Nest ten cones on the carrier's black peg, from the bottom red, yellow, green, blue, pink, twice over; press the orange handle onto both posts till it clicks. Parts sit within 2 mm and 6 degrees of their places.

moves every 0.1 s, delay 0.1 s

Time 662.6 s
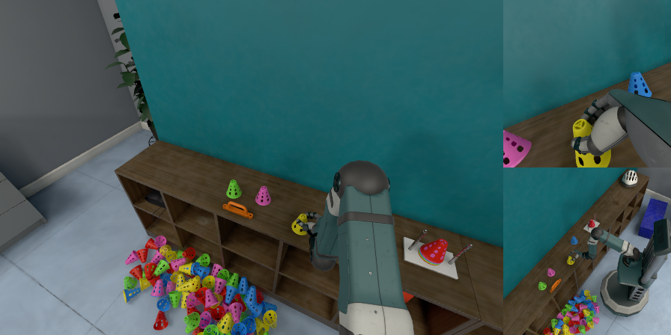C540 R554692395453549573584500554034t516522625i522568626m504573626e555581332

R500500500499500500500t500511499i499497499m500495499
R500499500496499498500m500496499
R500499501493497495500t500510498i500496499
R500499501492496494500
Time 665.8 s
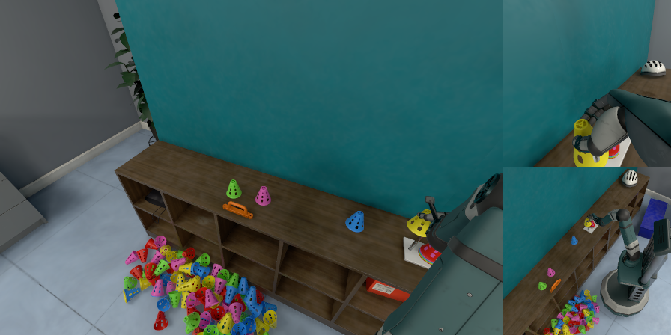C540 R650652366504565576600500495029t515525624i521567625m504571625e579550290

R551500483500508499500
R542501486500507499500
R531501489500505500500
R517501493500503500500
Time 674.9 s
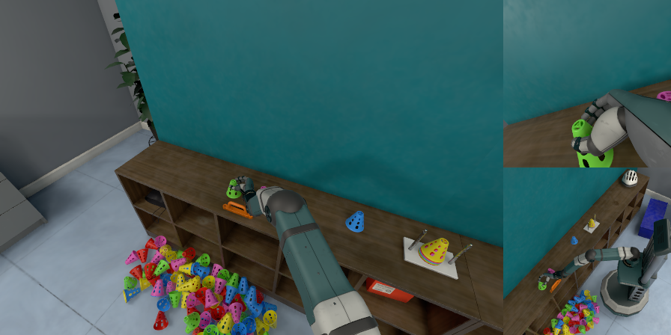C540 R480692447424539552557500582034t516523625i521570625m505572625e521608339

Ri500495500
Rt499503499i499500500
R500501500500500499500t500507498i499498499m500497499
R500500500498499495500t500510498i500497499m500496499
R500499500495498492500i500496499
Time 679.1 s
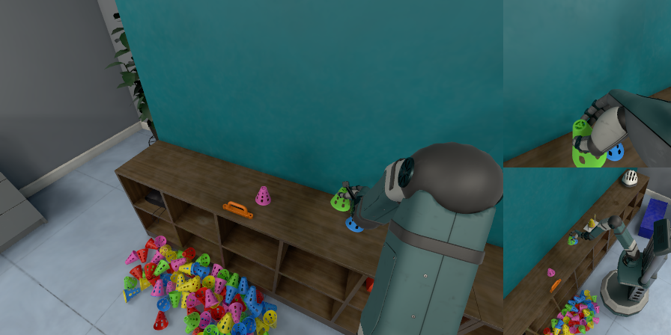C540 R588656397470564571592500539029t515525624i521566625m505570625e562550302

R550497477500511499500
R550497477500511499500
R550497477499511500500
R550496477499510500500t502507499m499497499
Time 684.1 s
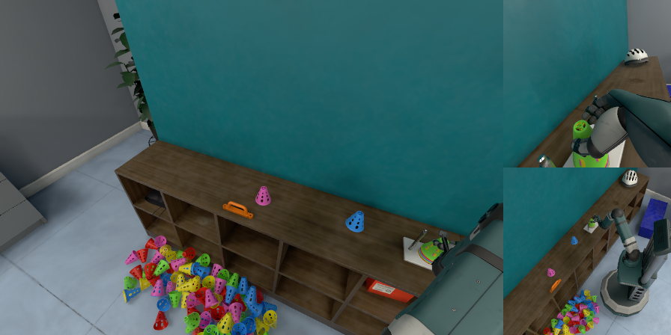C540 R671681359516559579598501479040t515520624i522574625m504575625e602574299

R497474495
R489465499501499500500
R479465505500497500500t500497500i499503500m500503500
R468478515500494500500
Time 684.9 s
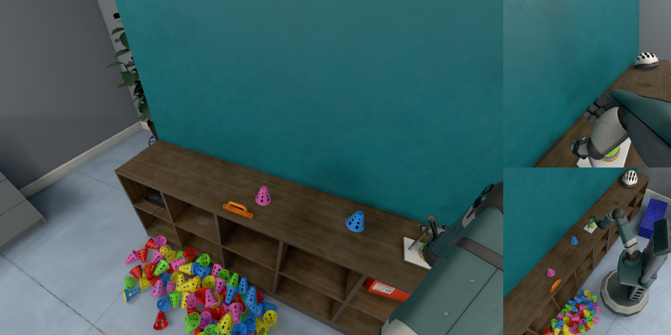C540 R654667367508558581599501490045t515517624i521577625m504578625e590561298

R456508530501490500500
R457510530500490500500
R457511529500490500500
R458515528501491500500
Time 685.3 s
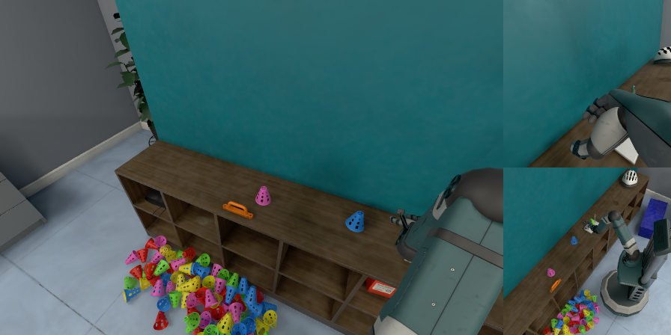C540 R635671379496558581600500504046t515517624i521577625m504578625e585563305

R461517525501491500500
R469516519500493500500
R478512513500495500500
R488506507
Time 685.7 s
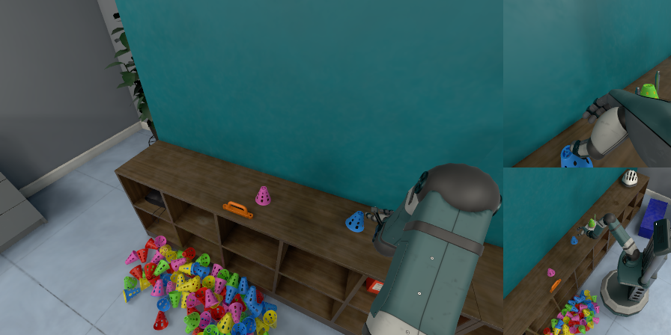C540 R619677389487558580599500517046t515517624i521577625m504578625e581568313

R495502503
hold
hold
hold
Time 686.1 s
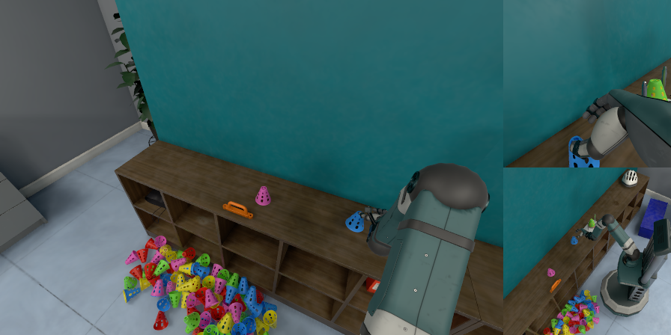C540 R616679391485558580598500519046t515517624i521577625m504578625e580569315

R498509508500499500500
R496518514500498500500
R497522514499498500500
R498520510t500506500i500495500m500495500
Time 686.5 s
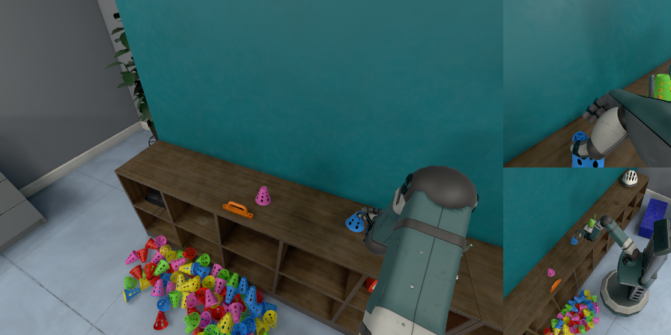C540 R615684395483558580598500521046t515517624i521577625m504578625e580573318

R498519506500499500500
R499517503i500495500m500495500
R500510501t500504500i500495500m500495500
Rt500504500i500495500m500495500
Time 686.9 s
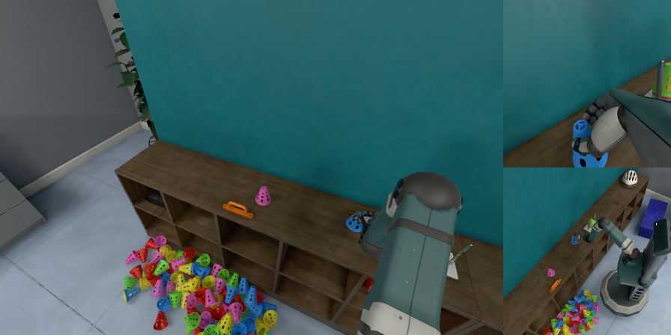C540 R614692398482558579598500522035t515522624i521571625m504573625e582580322

Rt500499500i500495500m500501500
Rt500501500i500499500m500499500
Rt500505499i500498499m500498499
Rt500510498i500496499m500496499
Rt500509498
hold
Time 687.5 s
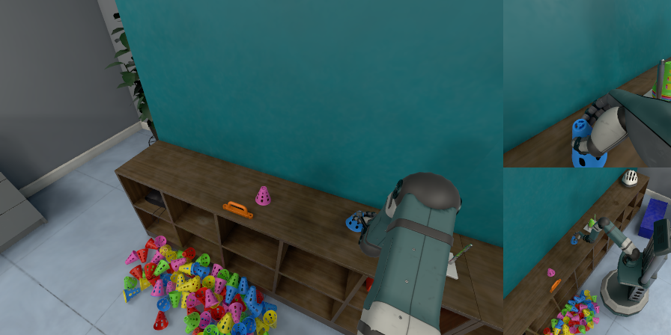C540 R614692398482558579598500522032t516523624i521568625m504571625e582581323

R500498500
R500487500
R500472500
R502459499
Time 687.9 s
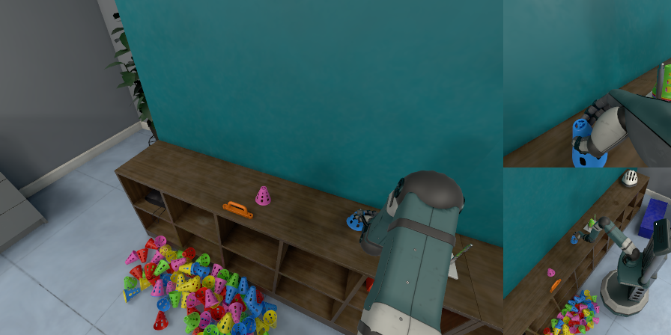C540 R614688397482558579598500522031t516524624i521568625m504571625e581579322

R505452497500501500500
R512451492500503500500
R520454486500505500500
R530463480500507500500
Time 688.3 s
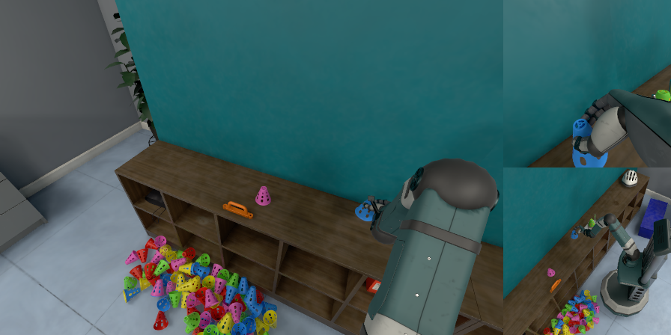C540 R619668395485558580598500519031t516524624i521568625m504571625e577564312

R536473476500508500500
R540480473500509500500
R543484471500510500500
R544487470500510500500
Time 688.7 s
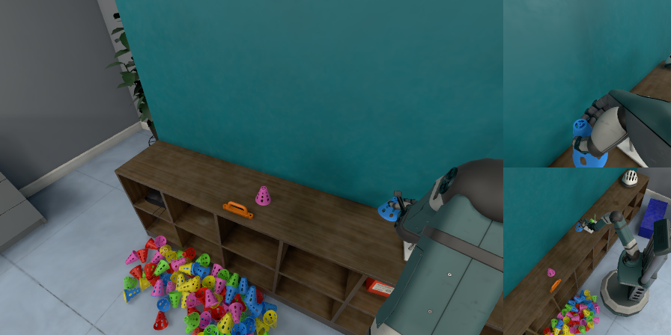C540 R634657384494558581600500507030t516524624i521568625m504571625e578556301

R545489470499510500500
R545492470499510500500
R545494470500510499500
R544497470500509499500
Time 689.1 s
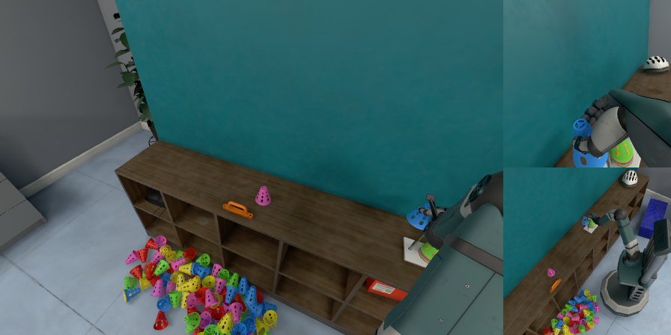C540 R653652372506558581600501492030t516524624i521568625m504571625e582554294

R542500471500509500500
R535501476500507500500
R525501482500505500500
R514500489500503500500
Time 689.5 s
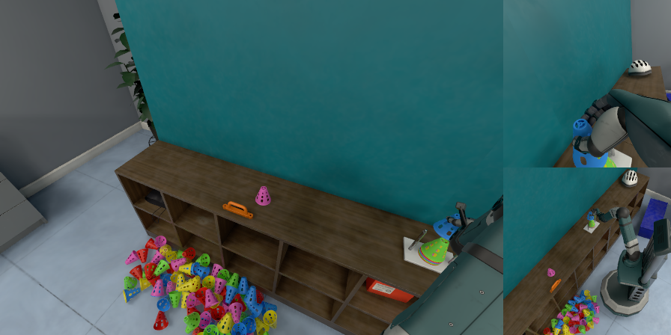C540 R669652361515558580598500481030t516524624i521568625m504571625e588555290

hold
Ri500495499m500496499
hold
hold
R500512499500500499500
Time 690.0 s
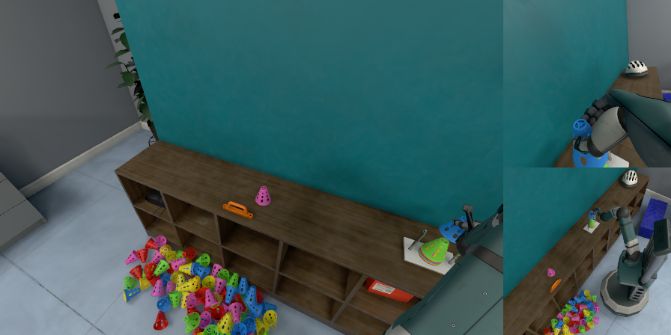C540 R672652359517558580598500479030t516524624i521567625m504570625e589556289

R499525499
R499536499
R499540499500500499500
R500539499
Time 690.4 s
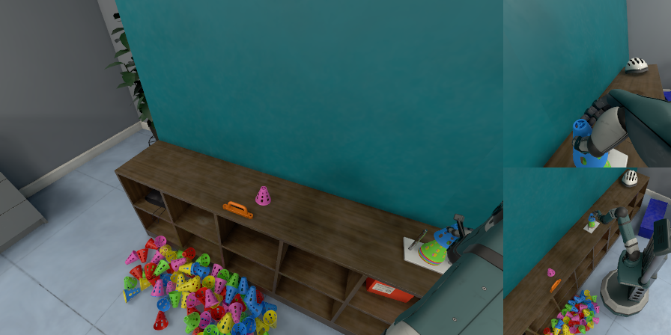C540 R672664359517558580598499480030t516524624i521567625m504570625e594561293

R500534499
R500526499
R500518500
R500512500
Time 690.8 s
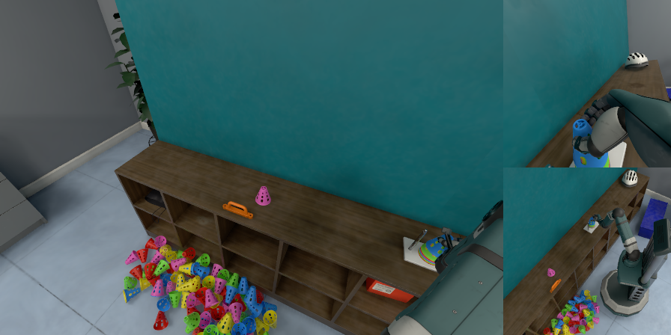C540 R672677359517558580598499480030t516524624i521567625m504570625e601571297

R500508500
R500506499
R500504499
R500502500
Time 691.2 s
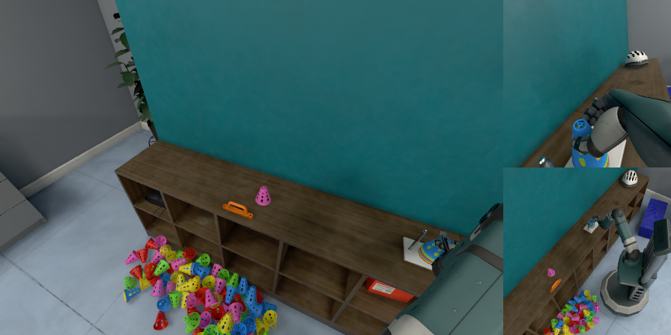C540 R672680359517558580598499480031t516523624i521567625m504570625e602574299

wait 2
Rt499506499i500497499m500498499
Rt500502500i500499500m500499500
Rt500499500i500501500m500501500
Rt500497500i500503500m500503500
Rt500497500i500504500m500504500
